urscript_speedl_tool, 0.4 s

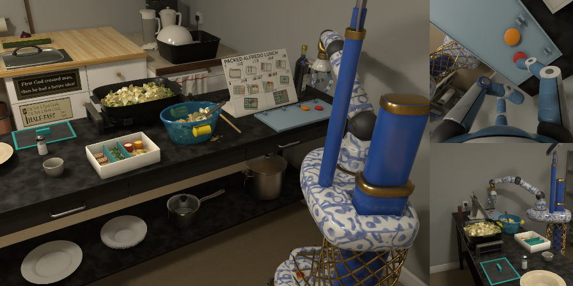R 535 716 1835, -6 100 -6, 76 8 64, 53, tips 0 29 102, 33 19 147, -33 19 147. Base. Camera 1690, 1 50 87, 100 -2 0

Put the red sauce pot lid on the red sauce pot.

speedl(in_tool([0.013, 0.037, 0.056, 0.08, 0.14, 1.36]), a=5)
rq_move(160)
set_thumb([0.000, 0.000, 0.000])
set_index([0.000, 0.000, 0.000])
set_middle([0.000, 0.000, 0.000])
set_base([0.000, 0.000, 0.000])
